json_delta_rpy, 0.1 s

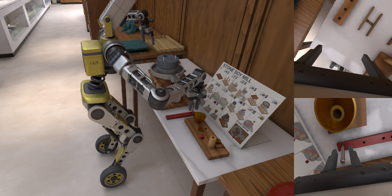R 438 -368 50, 0 0 -100, -100 7 0, 31. L 385 302 252, 24 9 -97, 34 -94 0, 110. Base. Camera -108 -1144 697, 27 80 -54, 95 -31 1

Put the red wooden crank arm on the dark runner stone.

{"right": {"position": {"x": 0.0, "y": -0.1, "z": -0.5}, "grip": 0.00}}
